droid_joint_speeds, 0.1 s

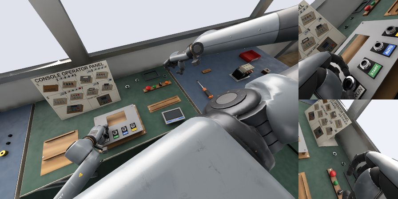R joints 38 130 -61 136 116 -19 -14, 421 -394 290, 0 0 -100, 91 42 0, 19, tips 17 22 108, 26 70 109, 6 44 75, -13 40 66. L joints -2 47 -54 123 1 -51 39, 388 94 57, 0 -1 -100, -87 50 0, 17, tips 17 -23 108, 26 -69 109, 6 -44 75, -13 -40 66. Torso joints 824. Base. Head -33 57. Camera 108 -37 715, 45 -29 -84, -54 -84 0

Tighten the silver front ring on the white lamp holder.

[-0.03, -0.01, 0.03, 0.00, -0.05, 0.01, 0.06, 0.81, 0.000, 0.000, 0.000, 0.000, 0.000, 0.000, 0.000, 0.000, 0.000, 0.000, 0.000, 0.000, -0.37, -1.12, 0.04, -0.38, -1.43, -1.24, 1.45, 0.88, 0.000, 0.000, 0.000, -0.001, 0.012, 0.001, 0.000, 0.000, 0.000, 0.000, 0.000, 0.000, 0.002, 0.000, 0.000, 0.00, 0.00, 0.00]
